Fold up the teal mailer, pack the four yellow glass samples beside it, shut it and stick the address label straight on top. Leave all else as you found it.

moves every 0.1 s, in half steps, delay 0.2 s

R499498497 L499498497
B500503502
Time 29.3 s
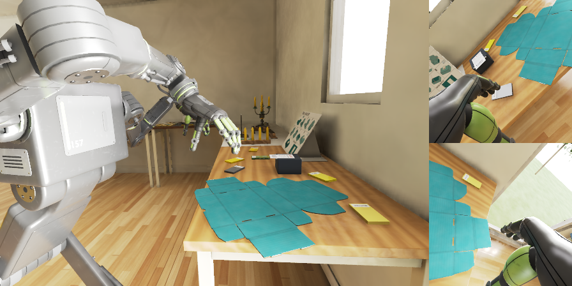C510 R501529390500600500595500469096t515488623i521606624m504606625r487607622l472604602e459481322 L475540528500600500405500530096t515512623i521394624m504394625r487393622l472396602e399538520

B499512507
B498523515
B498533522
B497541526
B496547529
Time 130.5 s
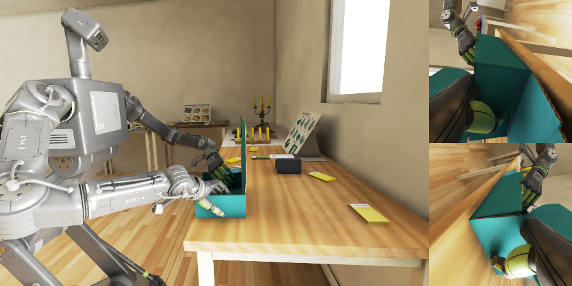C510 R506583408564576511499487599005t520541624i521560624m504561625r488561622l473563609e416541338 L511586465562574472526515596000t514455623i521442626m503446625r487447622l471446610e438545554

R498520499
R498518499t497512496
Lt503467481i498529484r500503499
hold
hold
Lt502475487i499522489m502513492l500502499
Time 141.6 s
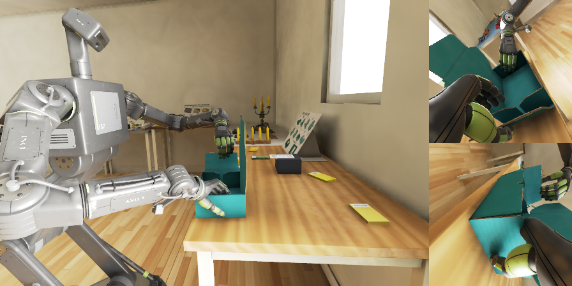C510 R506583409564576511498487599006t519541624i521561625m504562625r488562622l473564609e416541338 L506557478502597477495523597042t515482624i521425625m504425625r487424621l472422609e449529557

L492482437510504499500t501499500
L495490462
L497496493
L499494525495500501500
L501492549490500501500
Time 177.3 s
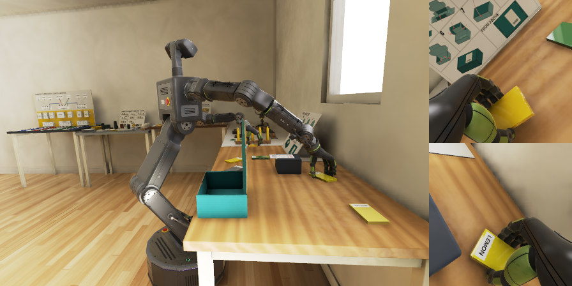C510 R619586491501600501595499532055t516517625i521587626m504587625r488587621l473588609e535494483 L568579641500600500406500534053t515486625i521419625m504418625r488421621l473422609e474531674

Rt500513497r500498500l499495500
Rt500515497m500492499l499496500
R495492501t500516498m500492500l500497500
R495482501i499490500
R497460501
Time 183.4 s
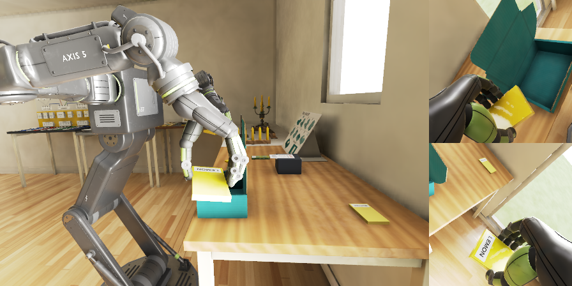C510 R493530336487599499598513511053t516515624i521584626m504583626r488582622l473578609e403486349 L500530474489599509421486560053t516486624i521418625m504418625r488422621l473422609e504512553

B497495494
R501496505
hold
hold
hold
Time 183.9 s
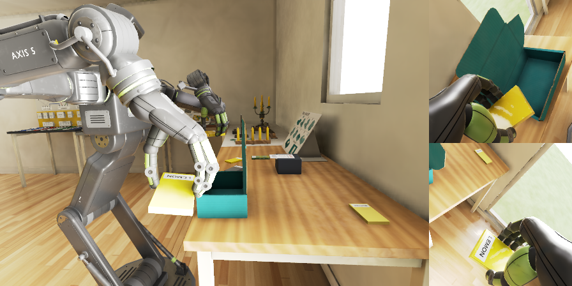C510 R487530332486599499599514509053t516515624i521584626m504583626r488582622l473578609e397486347 L497530470489599509423486562053t516486624i521418625m504418625r488422621l473422609e503512548

Lt499483498
hold
hold
hold
hold
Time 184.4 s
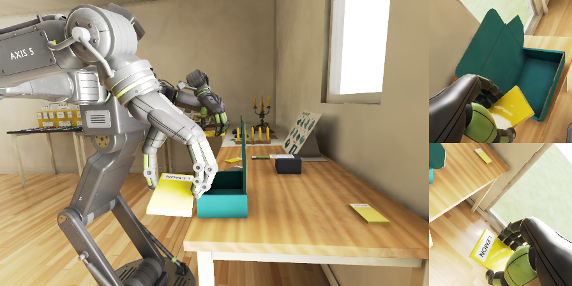C510 R486530331486599499599514508053t516515624i521584626m504583626r488582622l473578609e397486347 L497530469490599509423486562053t515486625i521418625m504418625r488422621l473422609e503512547

L496520533504500509500e495482544
L494542564509500520500e485468587
L493548577510500522500e473482591
L493548577510500522500
L492548575508500521500
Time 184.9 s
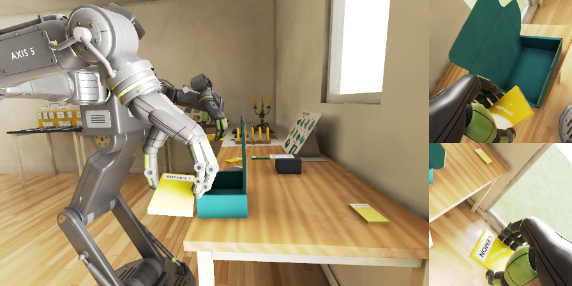C510 R487530332486599499599514509053t516515624i521584626m504583626r488582622l473578609e397486347 L496538481478597515425474561053t515486625i521418625m504418625r488422621l473422609e500508562

L492548575506500518500
L493548573505500515500
L494544569506500513500
L495526546
Lt502483498
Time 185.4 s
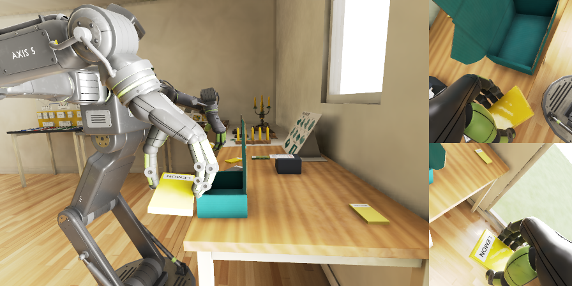C510 R486530332486599499599514509053t516515624i521584626m504583626r488582622l473578609e397486347 L494551501463590521431458559053t515486625i521418625m504418625r488422621l473422609e487509581

L499498502
hold
hold
hold
R488496547499502497500
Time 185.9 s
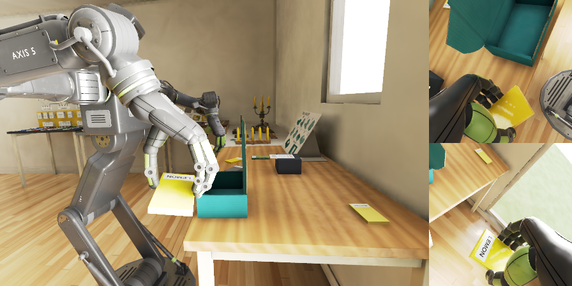C510 R487530332486599499599514509053t516515624i521584626m504583626r488582622l473578609e397486347 L494552502462590521431457559053t516486625i521418625m504418625r488422621l473422609e486509583

R480498588499504497500
R483504602499504497500
R495508602500504496500
R506516599500504496500
R515522595499504497500
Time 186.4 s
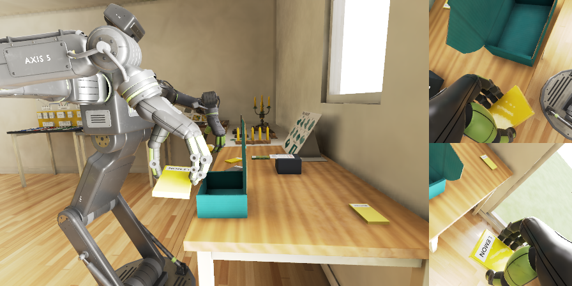C510 R484531352489599499599511506053t516515624i521584626m504583626r488582622l473578609e390486347 L493552503462590521431457559053t516486625i521418625m504418625r488422621l473422609e486509583

R521526597501504498500
R521526597502504497500r499498500 Lt500483497i500510499m499506498
R519524596500504496500
R519524596500504496500e559506503
R520526594500504496500
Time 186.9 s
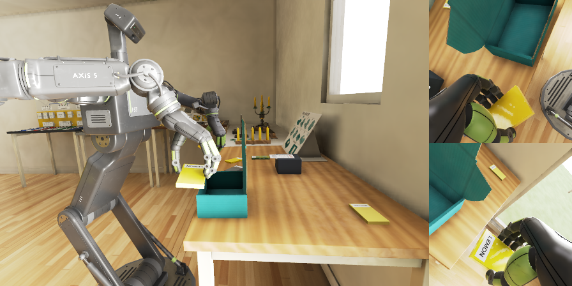C510 R490539378492600500600508502053t516515624i521584626m504583626r487582622l473578609e399489347 L494552503462590521431457559053t516486624i521418625m503418625r488422621l473422609e486509583

R521524592499504495500
R520526594499504497500
R521526597499504497500
R520526594499504495500
R520526594499504495500
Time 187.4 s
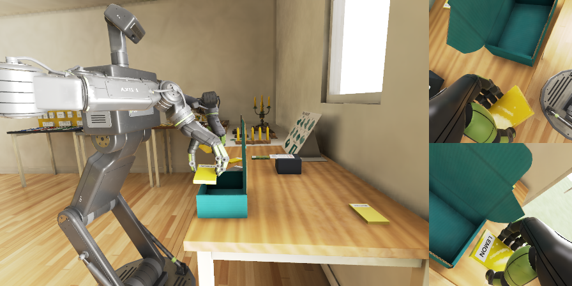C510 R496547405495600500600505498053t516515625i521584626m504583626r487581622l473578609e420494350 L494552503462590521431457559053t516486624i521418625m503418624r488422621l473422609e486509583

R520526594500504496500e586528543 Lt499484498m501506499
R521526592500504496500
R520534587500504496500
R515548579500504496500
R511566563
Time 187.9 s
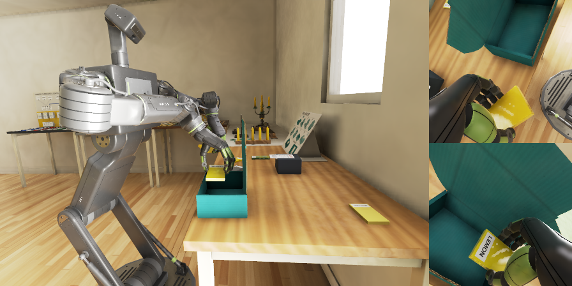C510 R503556431499600501600501494053t516515625i521584626m504583626r487581622l473578609e443503363 L494553503462590521431457559053t515486624i521418625m504418625r488422621l473422609e486509583

R506580544499502497500e525548543
R501592522e507546530
R499592506e493546519
R497566498e491534511 Lt502484498
R498534496t499516498i500491500m501492498
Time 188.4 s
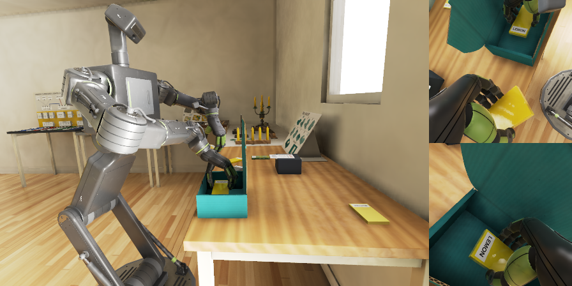C510 R506579441500600500600500492053t516515625i521584626m504583626r487581622l473578609e448517374 L494553503462590521431457559053t514486624i521418625m504418625r488422621l473422609e486509583

R497520498
R497516498
R497510498
hold
hold
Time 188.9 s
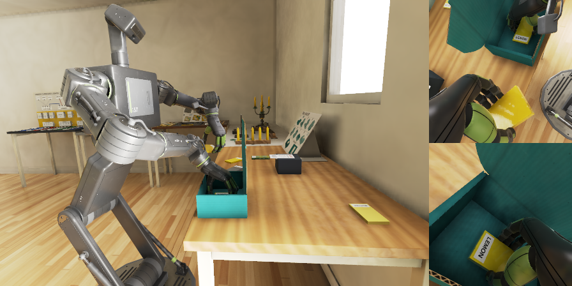C510 R506586441501600500600499492053t515514625i521582626m504582625r487582622l473578609e447520375 L493552503462590521431457559053t515486624i521418625m504418625r488422621l473422609e486509583

Rt500509499i500496500m500496499
R497504498t500501500i500501500m500500501r500499500
R497502498t500498500i500502500m500502500r500502500l500502500
R497500498t500496500i500505500m500504500r500505500l500505500
R497498498t500491500i500508500m500508500r500508500l500511500
R498490496i500510500m500506500
R499454497t500495500i500508499m500502500r501503500
R497416498t500493500i500507500m500506500r501507500l500507497e513456487
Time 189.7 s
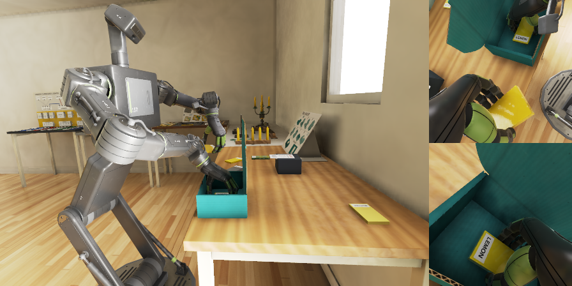C510 R505585441500600500600500492066t515507625i521588626m504588625r487588622l472587610e447520375 L494553503462590521431457559053t515486624i521418625m504418625r488422621l473422609e486509583

R491402492t500493500i500503500m500506500r501507500l500508497e510446480
R484404483499498502500r500506500e499448474
R468422464500494504500e476452458
R453440446501492505500e450456444
R440460433501490505500e426462437
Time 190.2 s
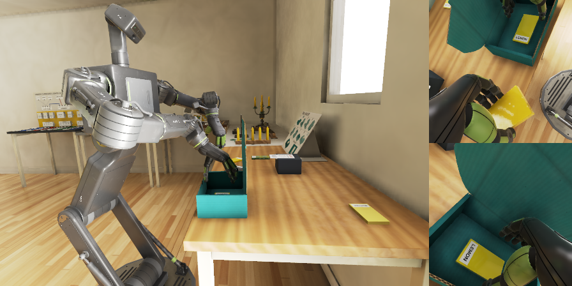C510 R503563438500600500600500494083t515498625i521596626m504595625r488596622l473596606e446507367 L494553503462590521431457559053t515486624i521418625m504418625r488422621l473422609e486509583

R434476427500488507500e412464437
R435486426503486514500
R435486426505486519500
R437486427507484519500
R437488427510484518500
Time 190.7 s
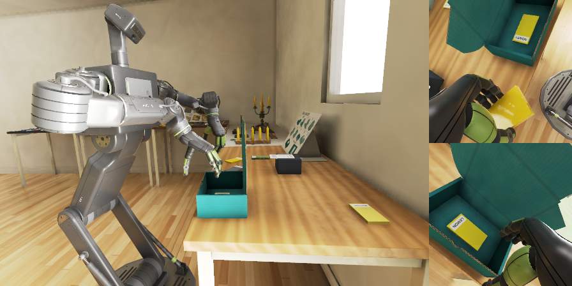C510 R486555419491600501600509505084t515497625i521596626m504596625r487596622l473597606e421497351 L493552503462590521431457559053t515486624i521418625m504418625r488422621l473422609e486509583

R437490427511486513500
R436490428509486508500
R432494426506486501500
R433496429502488497500
R432496431498492496500
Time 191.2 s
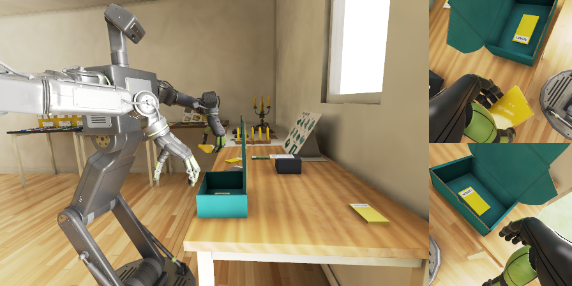C510 R468552399480598507596518520084t515497625i521596626m504596625r487596622l473597606e388489348 L494552503462590521431457559053t515486624i521418625m504418625r488422621l473422609e486509583

R432498431493494496500
R435498430489494496500
R435498430486494496500e416482538
R435498430489492498500e424484541
R437498434495490501500e441486537
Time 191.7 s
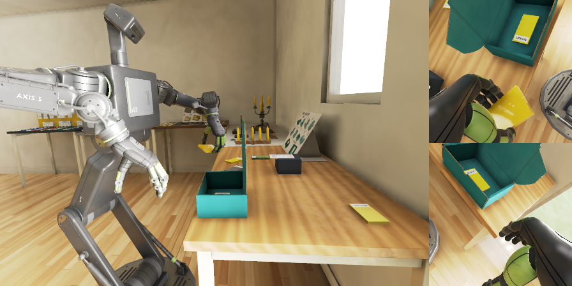C510 R450552378484599499595515526084t515497625i521596626m504596625r487596622l473597606e361482356 L493552503462590521431457559053t515486624i521418625m504418625r488422621l473422609e486509583

R461500460498492503500e467494520
R488500488
hold
hold
hold
